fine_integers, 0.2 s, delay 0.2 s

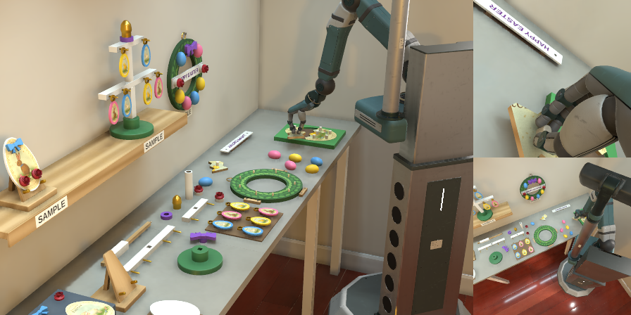R 467 262 73, 1 0 -100, 85 52 0, 5, tips 15 36 124, 24 55 125, 7 56 125. Base. Camera -1917 1358 1046, 87 -31 -39, -33 -94 1
46699,26220,7279,15327,27346,-20,462,1526,3567,12418,2380,5454,12548,673,5603,12534,0,0,0

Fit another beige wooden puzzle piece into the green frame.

53927,19708,7476,18307,25704,172,0,1524,3990,12326,2327,5211,12511,576,5434,12420,-1,0,-1
